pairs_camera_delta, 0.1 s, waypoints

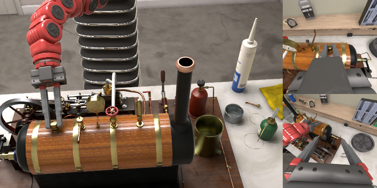R -449 -130 793, 49 87 1, -85 48 -21, 80. L -214 71 796, 16 96 -22, -98 15 -10, 16. Camera 1782, -3 -70 -72

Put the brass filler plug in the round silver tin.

R: position x=+0 y=+2 z=+0 rotation rx=+0.1 ry=+0.0 rz=+0.0 | L: position x=-2 y=-4 z=-4 rotation rx=-1.1 ry=-8.7 rz=-9.2 grip=-16
